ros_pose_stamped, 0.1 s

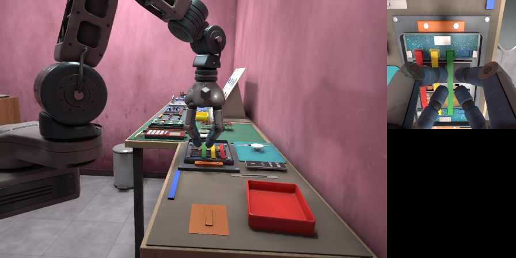R 460 -178 56, -1 0 -100, -3 100 0, 22, tips 0 -20 158, 20 0 157, 0 20 157, -20 0 157. Base. Camera -26 -689 240, 64 74 -21, 76 -65 3
pose: {position: {x: 0.4600, y: -0.1778, z: 0.0559}, orientation: {x: 0.014, y: -1.000, z: 0.000, w: 0.003}}
gripper: {position: 0.0215}
thumb: {thumb_x: 0.0000, thumb_y: -0.0204, thumb_z: 0.1576}
index: {index_x: 0.0203, index_y: 0.0000, index_z: 0.1575}
middle: {middle_x: 0.0000, middle_y: 0.0201, middle_z: 0.1572}
ring: {ring_x: -0.0200, ring_y: 0.0000, ring_z: 0.1573}
base: {forward: 0.0000, left: 0.0000, turn_left: 0.000}

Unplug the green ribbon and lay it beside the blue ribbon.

pose: {position: {x: 0.4612, y: -0.1770, z: 0.0382}, orientation: {x: 0.013, y: -1.000, z: 0.000, w: 0.000}}
gripper: {position: 0.0223}
thumb: {thumb_x: 0.0000, thumb_y: -0.0206, thumb_z: 0.1579}
index: {index_x: 0.0209, index_y: 0.0000, index_z: 0.1578}
middle: {middle_x: 0.0000, middle_y: 0.0206, middle_z: 0.1576}
ring: {ring_x: -0.0204, ring_y: 0.0000, ring_z: 0.1575}
